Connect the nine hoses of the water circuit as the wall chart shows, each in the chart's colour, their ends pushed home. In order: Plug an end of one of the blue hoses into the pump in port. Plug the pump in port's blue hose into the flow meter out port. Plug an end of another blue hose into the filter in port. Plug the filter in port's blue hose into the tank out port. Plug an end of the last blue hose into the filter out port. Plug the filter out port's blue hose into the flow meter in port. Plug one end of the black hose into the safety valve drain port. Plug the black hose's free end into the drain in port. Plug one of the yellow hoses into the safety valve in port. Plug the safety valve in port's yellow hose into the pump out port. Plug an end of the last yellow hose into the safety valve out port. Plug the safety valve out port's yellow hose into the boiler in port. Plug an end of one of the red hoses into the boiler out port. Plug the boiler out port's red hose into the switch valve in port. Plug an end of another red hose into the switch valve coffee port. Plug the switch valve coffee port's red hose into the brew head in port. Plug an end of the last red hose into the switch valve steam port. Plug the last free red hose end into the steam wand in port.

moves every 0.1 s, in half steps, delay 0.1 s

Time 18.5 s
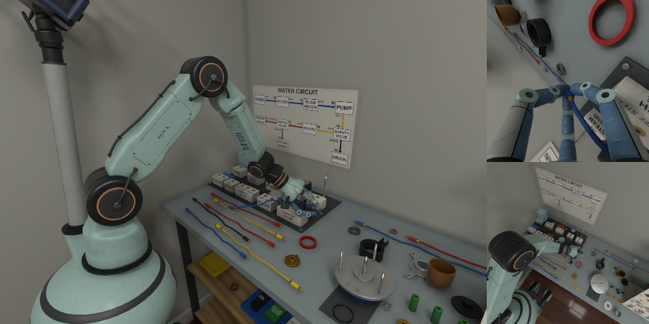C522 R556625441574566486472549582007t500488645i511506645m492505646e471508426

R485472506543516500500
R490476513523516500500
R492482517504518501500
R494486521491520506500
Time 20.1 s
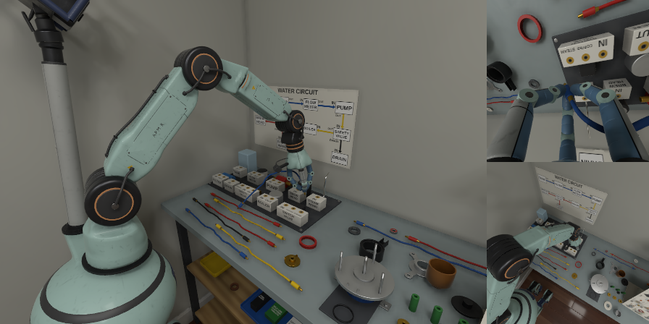C522 R548611457517598502502497600007t500488645i511507645m491505646e470504420

R495494554539478522500
R494498581522464517500
R493504602510454510500t500518489i476486482m524487481
R486510615505450506500
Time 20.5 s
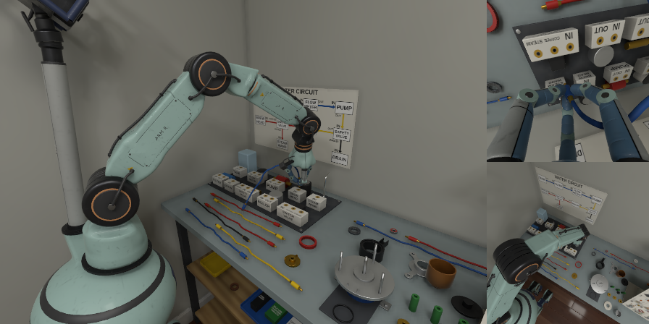C522 R546609469498596529490471595007t500488645i511507645m491505646e476509419

R479516614502450504500
R468520611500452503500
R460522605502458501500
R459524600502464501500
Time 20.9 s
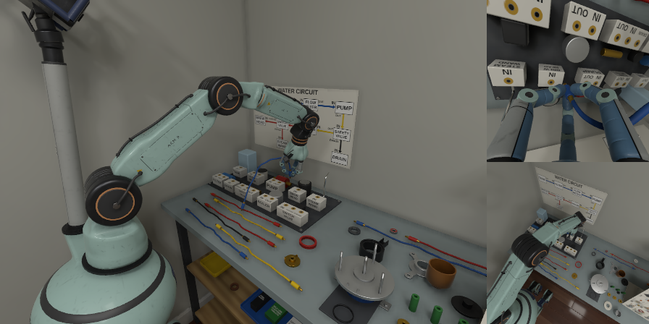C522 R541612494484595527457469585007t500488645i511506645m492505645e482524432

R465524589501472498500
R470526573501484498500
R474524558
R475524549502498501500
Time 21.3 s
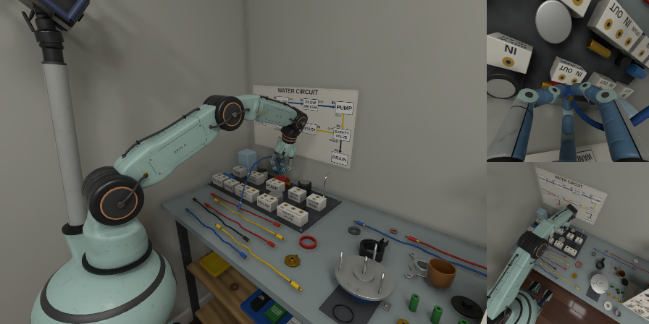C522 R533617513479595523440469574007t500488645i511506645m492505645e481537443

R480522540
R484518531
R491510518501500498500
R497504508
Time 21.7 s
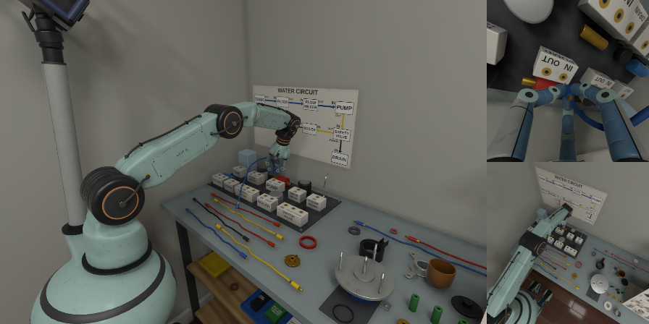C522 R529622522478595523439469573007t500488645i511506645m492505645e480544449

hold
R500500500
hold
hold
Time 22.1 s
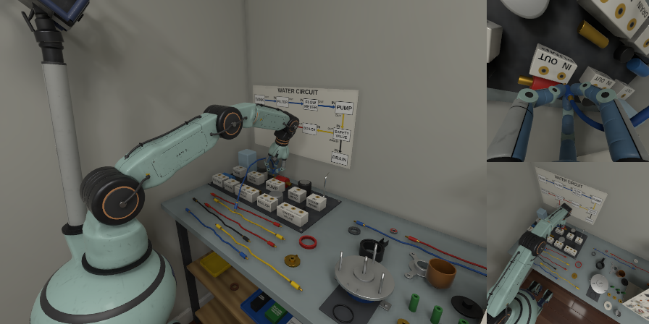C522 R528622523479595523439469573007t500488645i511506645m492505645e480544449

R500508497500504500500
R499518494499506502500t500520488i474485481m525485480
R500520493499506502500
R501518496497506500500i473485480
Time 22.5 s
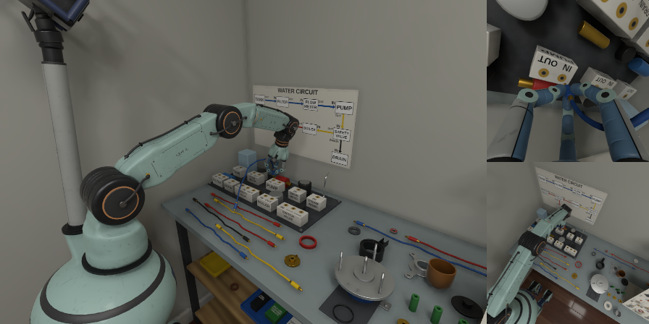C522 R528624522479595524441469574007t500488645i511506645m492505645e480544449

R500510500
R499508502500500500500
R500506503
R500506503
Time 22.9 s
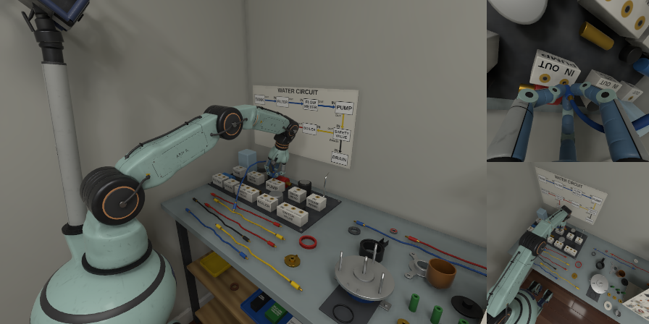C522 R528627522480595523442469576007t500488645i511506645m492505645e480545449

R500508503
R499508502
R500506500
R500504500
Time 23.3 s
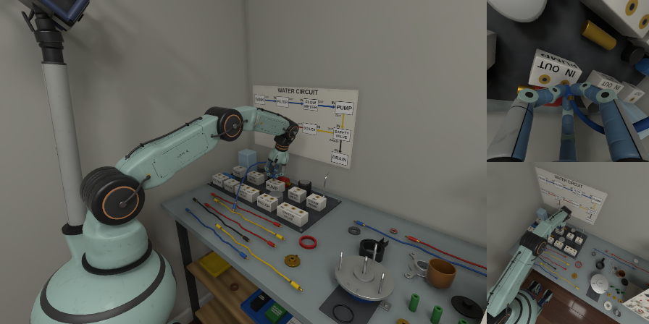C522 R528629523480595523442469576007t500488645i511506645m492505645e480546449

hold
R500504500
hold
hold
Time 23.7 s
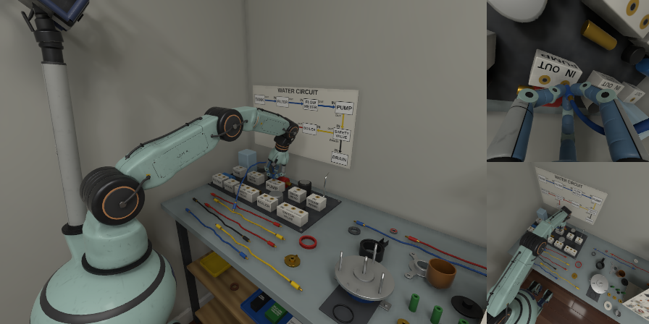C522 R528629522480595524442469576007t500488645i511506645m492505645e480546449

R500510500
R500514500
R500518500
R500520500
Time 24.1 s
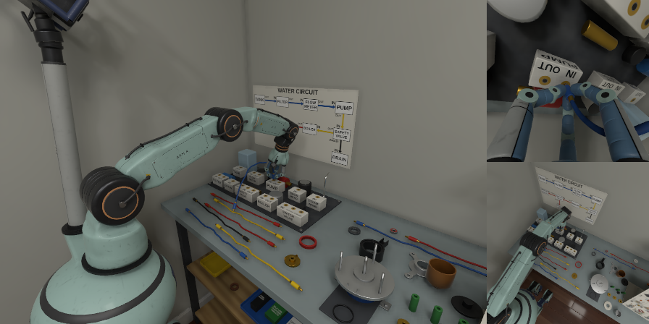C522 R528629522480595524442469575007t500489645i511506645m492505645e480547449

R499518502
hold
hold
R500506500
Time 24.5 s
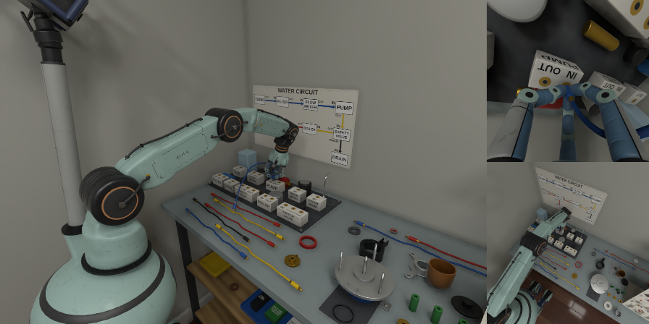C522 R528630522480595524442469575007t500489645i511507645m492505645e480547449

R500498500t500518489i475485482m524486481
Rt500513493i481489488m517489488
Rt500502498i493497496m504497496
Rt500495502i503502501m494503501
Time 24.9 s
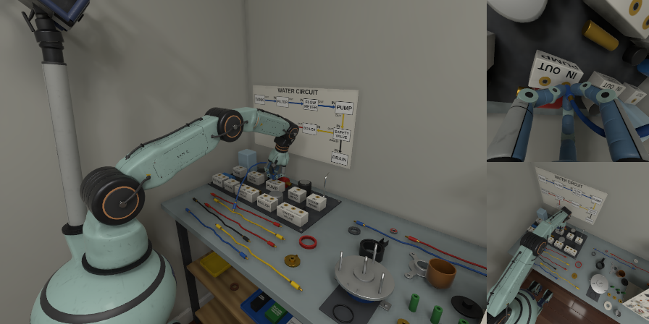C522 R528630522480595523442469576007t500488645i512506646m492505646e480547449

R500500500t500494501i504503501m493504501
Rt500494501i504503501m493504501
R500498500i503502501
R497494500t500499500i501501500m499501500
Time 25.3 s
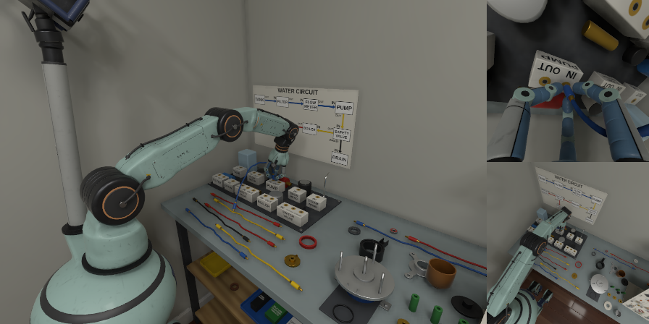C522 R528630522480595523442469576020t500482646i515509647m485509646e480547449

R496488499t500501500
R496480499i499500500
R498476499
R500482500
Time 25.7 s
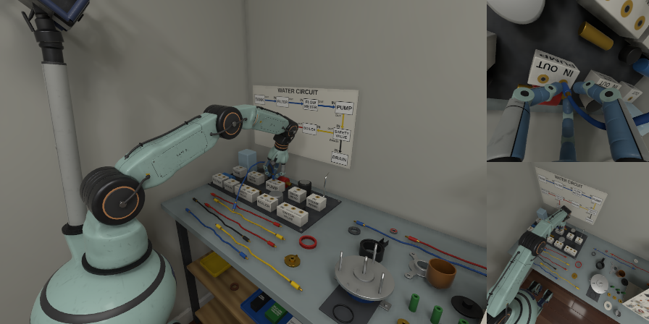C522 R528626522480595523442469576020t500482646i516509647m484509646e480544449

hold
hold
Rt500504500i495497500m503498500
R500500500
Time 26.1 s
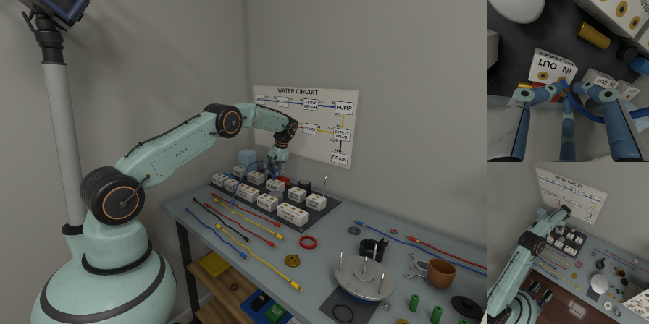C522 R528625522480595523442469576020t500482646i515509647m484509646e479543449

Rt500504500m503498500
Rt500504500i495497499m504498500
Rt500504500i495497500m504498500
Rt500499500m504498500
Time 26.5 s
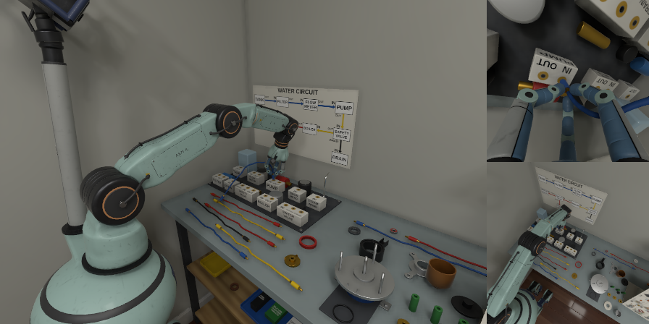C522 R528625522480595523442469576010t500487647i510506647m488507646e479544449

Rt500499500i500499500m504498500
Rm504497500
Rm504497500
Rt500504498i493496496m504497497
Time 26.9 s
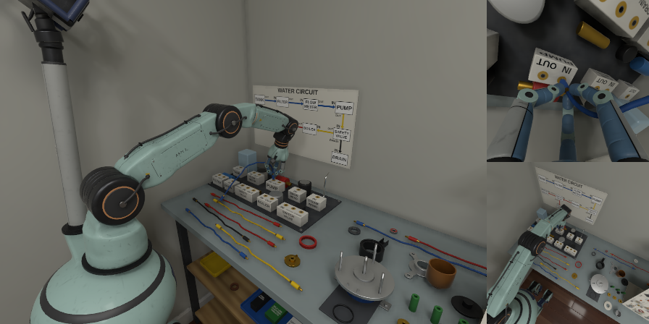C522 R528625522480595523442469576007t500486647i510505647m492505647e479543449

Rt500511495i484492491m511493492
Rt500517491i476487484m519489485
R500502500t500513494i480490488m516491489
R501506498t500512494
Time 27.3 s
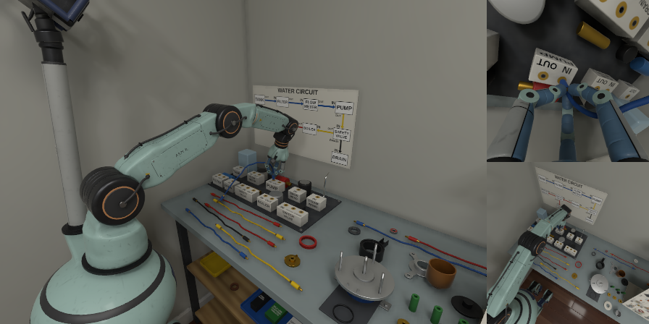C522 R528625522480595523442469576004t500489646i509504647m492504646e479544449

R502510497t500513493i480489487m518490488
R501518498t500514492i478488485m520489486
R500524500t500516491i476487483m522488484
R499532502t500516491i475486482m523487483
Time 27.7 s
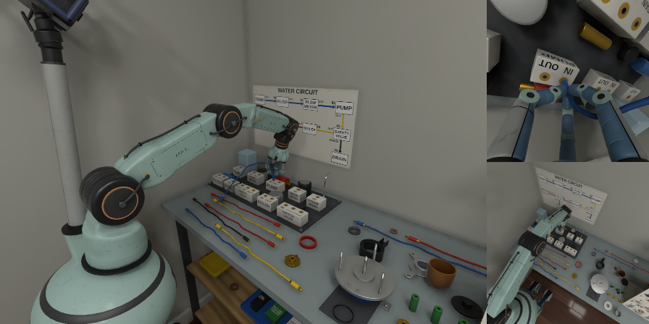C522 R528625522480595524442469575003t500490645i508505647m492505646e480544449

R499536502
R499534502
hold
R498532503
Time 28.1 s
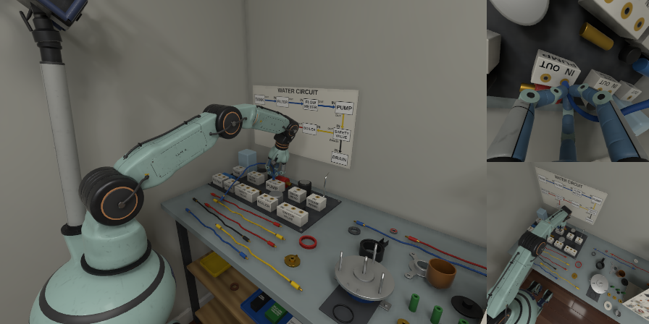C522 R528626521480595524442469575003t500491644i508506646m491506646e480544449

hold
R498530503
R498520503
R498512503
R498510503
R496510502
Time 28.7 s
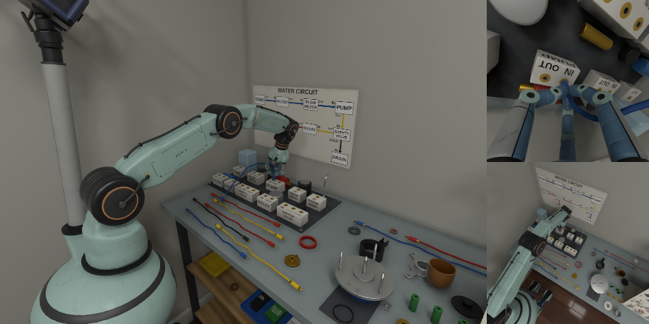C522 R528626522480595524442469575003t500491644i508505646m491505646e480544449

R496518502
R498526503
R498532503
R498536503
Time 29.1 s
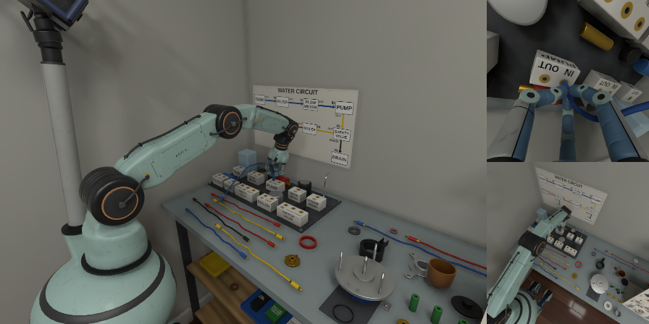C522 R528627522480595524442469575003t500492644i508506647m491505646e480544449

R496536502
hold
R496534502
hold
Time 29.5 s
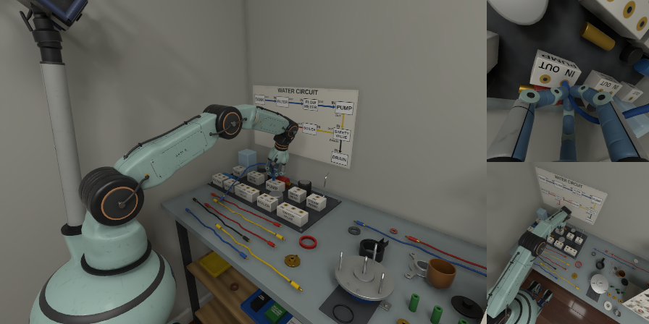C522 R528627522481595524442469575003t500493643i507507647m491507645e480544449

R496534502
R496538502
R496540502
R496542502
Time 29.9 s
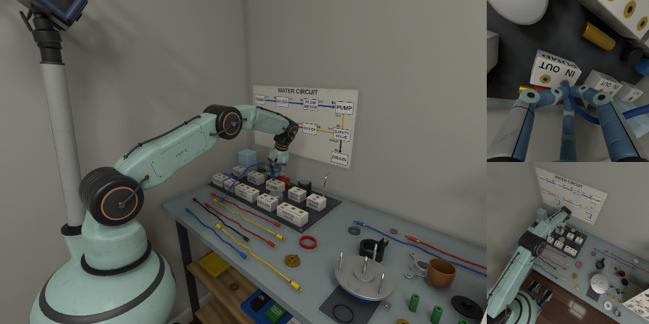C522 R528627522481595525442469575003t500493643i507508647m491507646e480544449

R495538504
R495518504
R495500504t500512494
R496498502t500506497i484487487m516489489
Rt500496501i498496496m503498497
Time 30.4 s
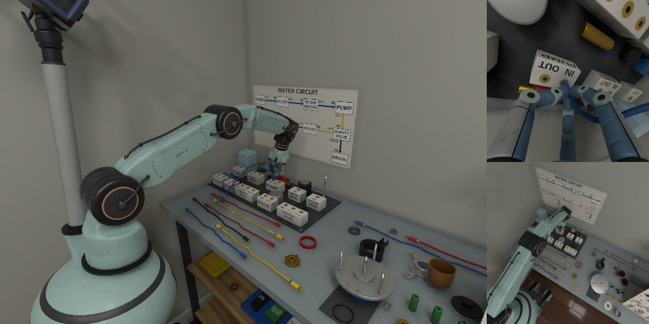C522 R528627522480595524442469576003t500493643i507507647m491506646e480544449

Rt500489503i509502499m493504500
Rt500487504i511503500m492505501
Rt500487504i512505501m491506501
Rt500494502i506503501m495503501
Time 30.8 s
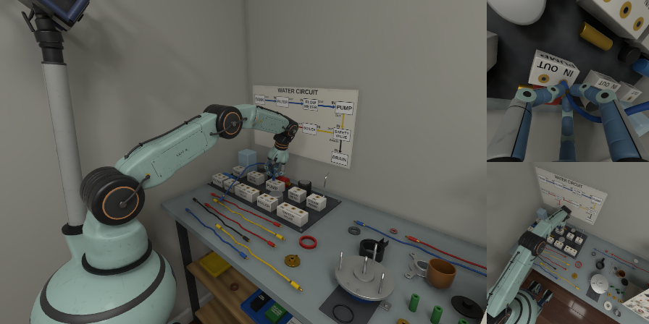C522 R528627522480595523442469576014t500484645i512507646m487507646e480544449

Rt500499500i501501500m499501500
R501496498
R505478494t500502499
R508456489
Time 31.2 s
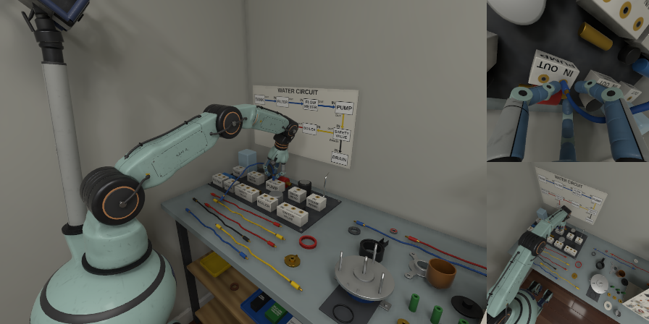C522 R528626522480595523442469576025t500479647i518510647m482510647e480544449

R511446486
R510450487
R506472492
R502492497
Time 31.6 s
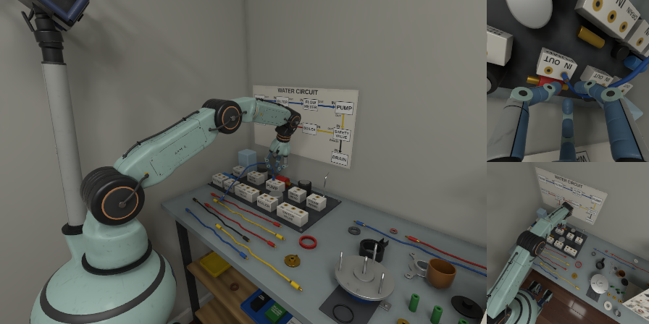C522 R530616519480595524442469576024t500480646i517510646m483510646e480539447

hold
hold
R491500488495510504500
R483500477490520507500
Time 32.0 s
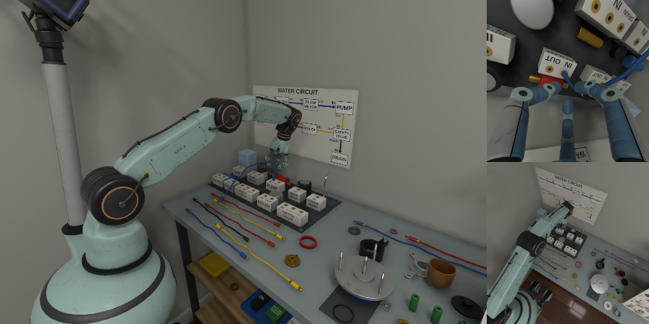C522 R530615519480595523443469576024t500480646i517510646m483510646e480539446

R466498459484536511500
R451498445479550514500
R439496438475558513500
R432496438473560512500
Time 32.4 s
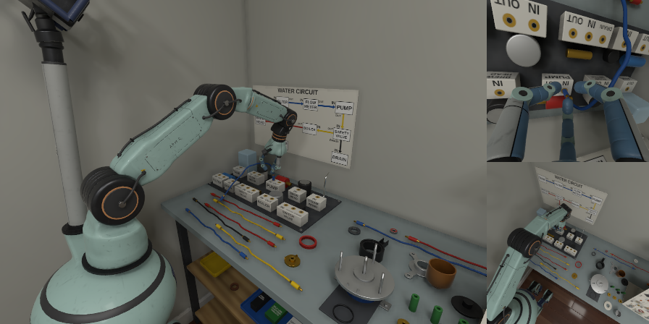C522 R521615509477596517472476593024t500480646i517510646m483510646e476528443

R426498442473560509500
R424502445473560509500
R413510456474562508500
R403518472474562505500
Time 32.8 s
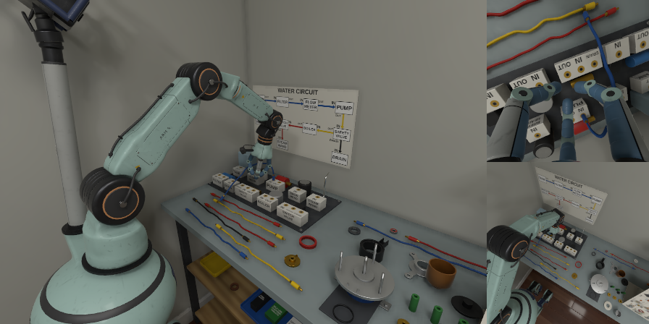C522 R505615496476597509518495598024t500480646i517510646m483510646e467512437

R390526487472562504500
R382532496472562501500
R380534499474560498500
R386538501477556497500
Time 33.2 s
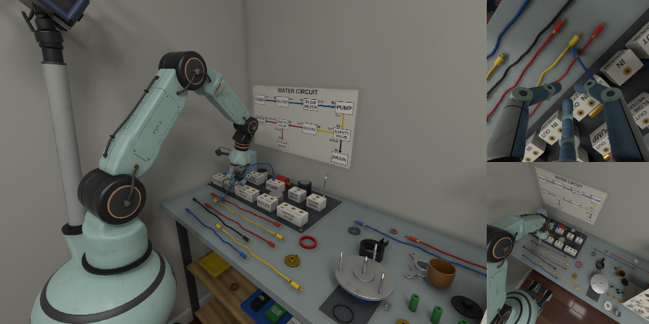C522 R481621494477597500560514579024t500480646i517510646m483510646e457505438

R414548505482544497500
R444558508487532498500
R484558515493518500500
R511552518497508500500
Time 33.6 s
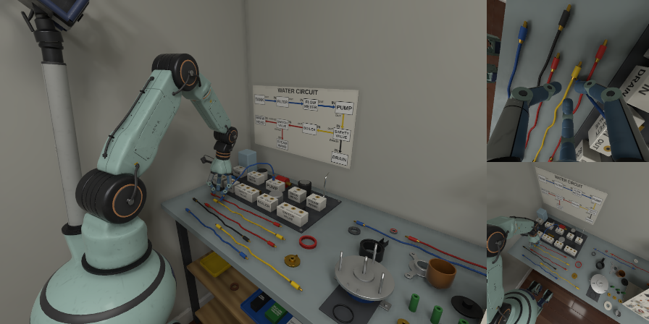C522 R464632495479598494581521556024t500480646i517510646m483510646e450506443

R521536516
R516518512
R508506506
hold
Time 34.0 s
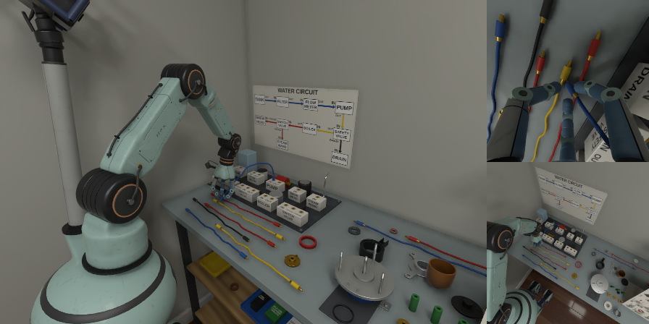C522 R468638498479597494582521554024t500480646i517510646m483510646e453512449

hold
R502504504503502502500
R504510505505504504500
R505512506506504502500
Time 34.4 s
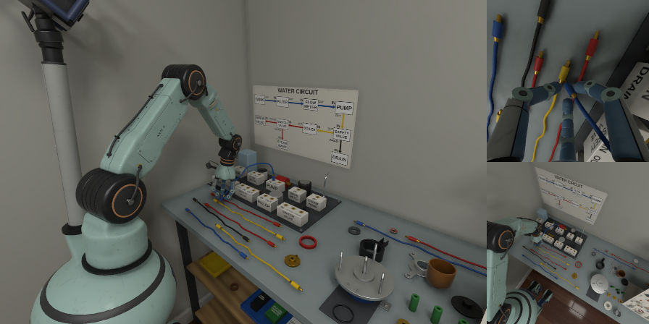C522 R468639498477597496582521553024t500480646i517510646m483510646e454513449

R505512506506504502500
hold
hold
hold
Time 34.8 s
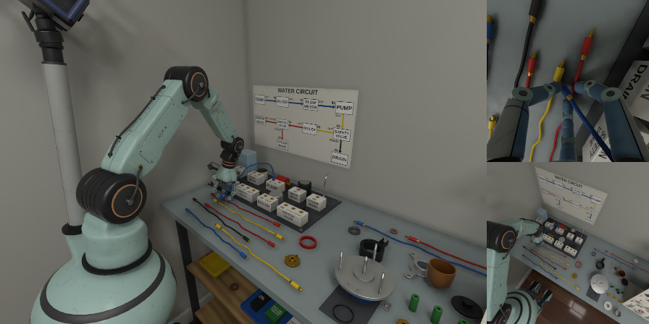C522 R469641499476597499583521552024t500480646i517510646m483510646e455514449

Rt500504500i496498500m504498500
hold
Rt500504500i496498500m504498500
Rt500504500i496497500m504498500
Rt500504500i496497500m504498500
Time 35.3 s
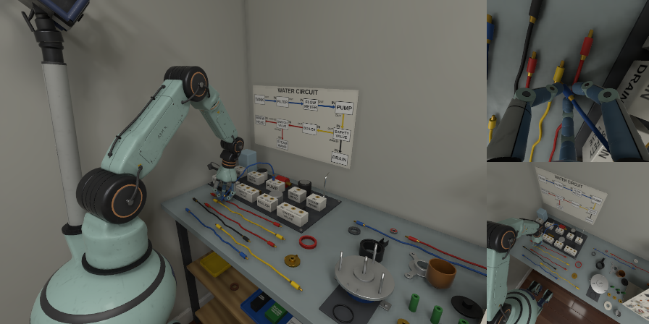C522 R469641499476597499583521552016t500484646i514508647m486508647e455514449

Rt500502500i496497500m504497500
Rt500503498i495497497m505497497
Rt500511494i485492491m515491491
Rt500519489i477487483m523487483
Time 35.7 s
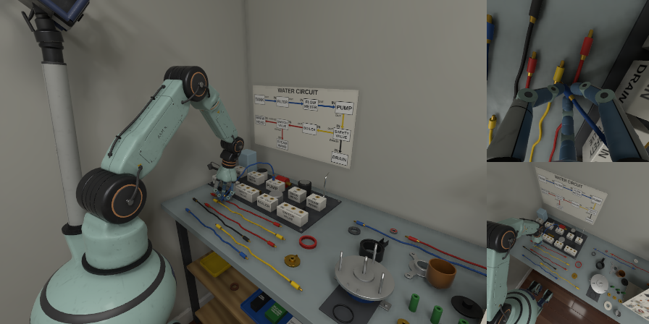C522 R469641499476597499583521552012t500486646i512506647m488507647e455514449

Rt500520488i475487481m525486481
Rt500519489i476487482
hold
hold
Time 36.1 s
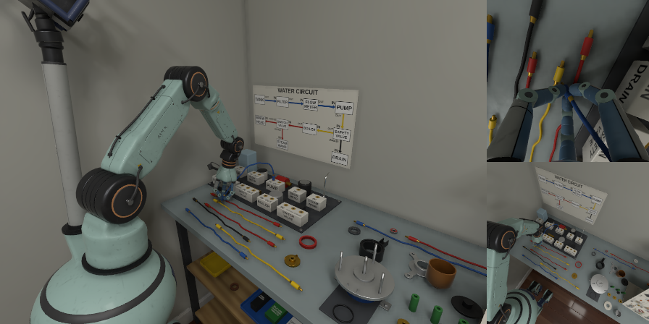C522 R469641499476597499583521552008t500488645i510505645m489505646e455514449

R505488504m525488483
R512474507
R519454515499498492500
R525440527498498476500
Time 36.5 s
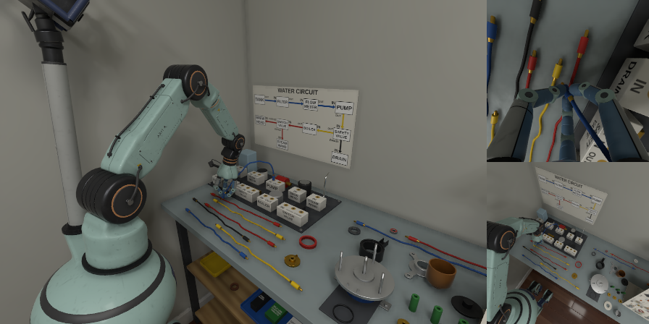C522 R471637500477597499583520552008t500488645i510505645m489506646e455513448

R526432545501498456500
R524434558506498442500
R524436568518498436500
R527440573529500439500
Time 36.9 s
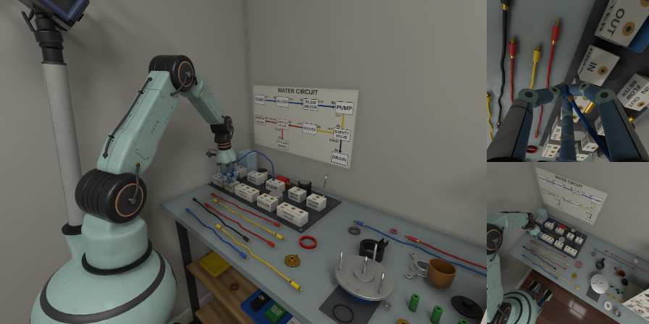C522 R477623511511599502584490553008t500488645i510505645m489506646e447506446

R537450573532502451500
R551464569528502466500
R576488562517506480500
R595506557509510492500
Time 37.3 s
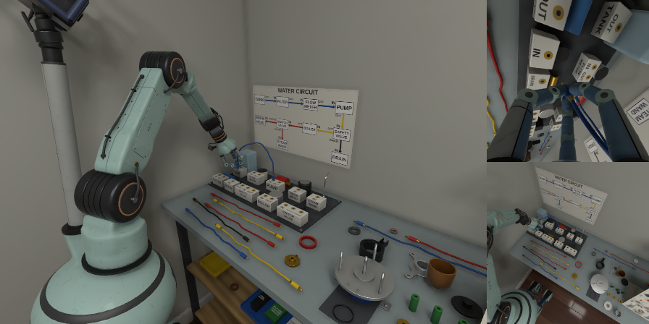C522 R488613526541589520576454546008t500488645i510505645m489506646e441504446

R595520550504510495500
R581526542501508498500
R560532533501506498500i476488483m525488482
R541532526503504500500
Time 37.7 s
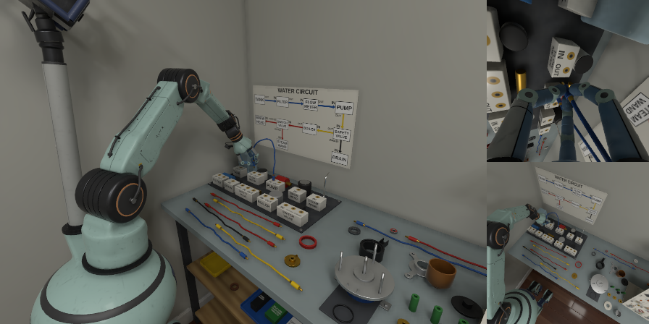C522 R506617536544588519578452540008t500488645i510505645m489506646e449516454

R524526518
R514516511
R506508505
hold
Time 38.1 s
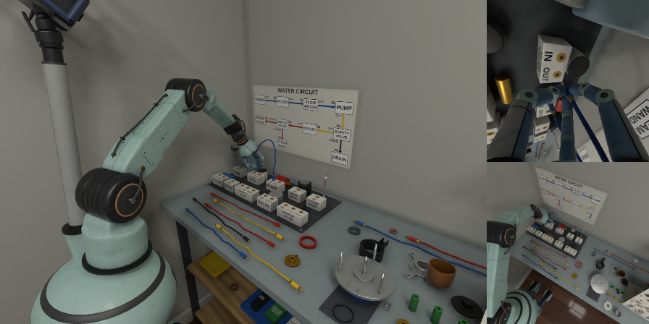C522 R511622540545587519579452538008t500488645i510505645m489506646e452523458

hold
hold
R497510500500502500500t500519489i474488481m527487480
R492518501
R492520501
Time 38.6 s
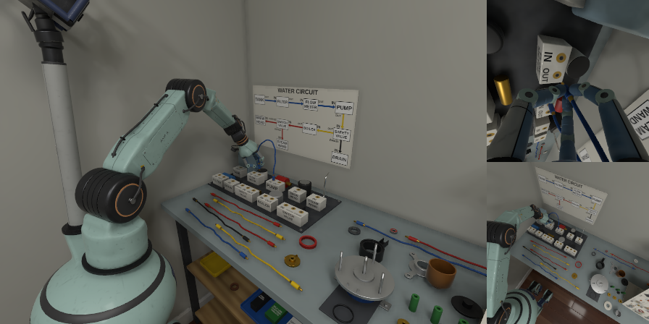C522 R511623540545587519579451538008t500488645i510505645m489506645e452524459

R497516500
R500512500
R503508500
R504508498
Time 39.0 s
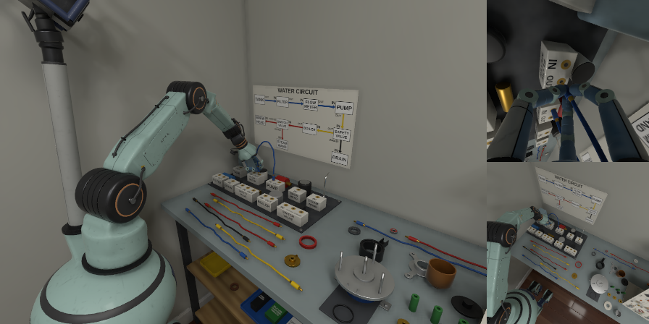C522 R510627540545587519579451538008t500489645i510506645m489506646e452526460

R504508498
R503508500
R503506500
R500506500
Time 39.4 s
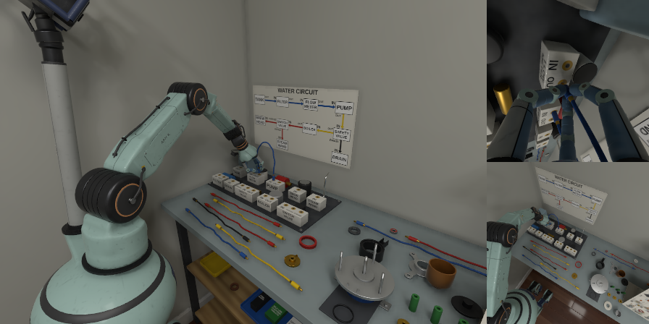C522 R511628540545587519579451538008t500489645i510506645m489506645e453527460

R500506500
hold
hold
R500510500499502502500i473487480m528487479
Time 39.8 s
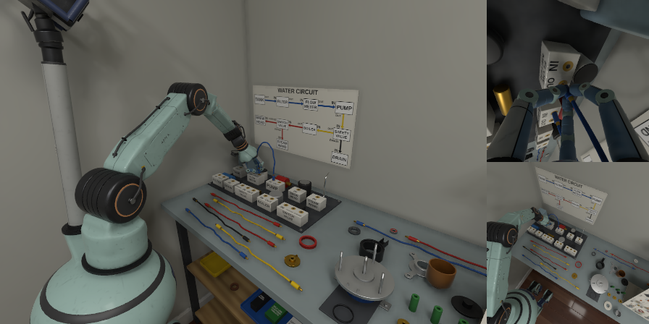C522 R511629540545587519579451538008t500489645i510506645m489506645e453527460

R502516501
R502518501
R500518500
R500518500
